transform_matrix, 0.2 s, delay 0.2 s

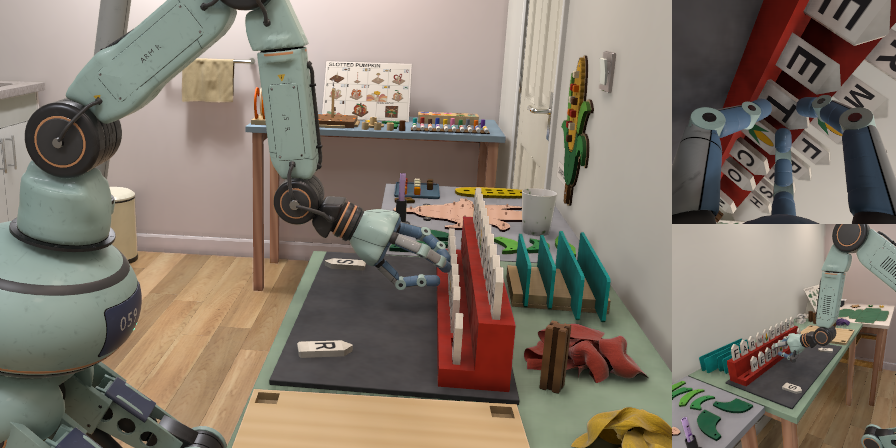R 552 28 809, 91 1 -41, 41 0 91, 29, tips 0 -23 146, 20 11 146, -20 11 146. Base. Camera 527 -1133 1204, -12 95 -27, 99 13 2
matrix: -0.011 0.412 0.911 0.552 1.000 0.001 0.011 0.028 0.004 0.911 -0.412 0.809; gripper: 0.029; thumb: 0.000 -0.023 0.146; index: 0.020 0.011 0.146; middle: -0.020 0.011 0.146
base: 0.000 0.000 0.000

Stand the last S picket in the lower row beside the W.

matrix: 0.170 0.414 0.894 0.507 0.957 -0.285 -0.051 0.049 0.233 0.865 -0.444 0.827; gripper: 0.039; thumb: 0.000 -0.027 0.147; index: 0.024 0.014 0.147; middle: -0.024 0.014 0.147
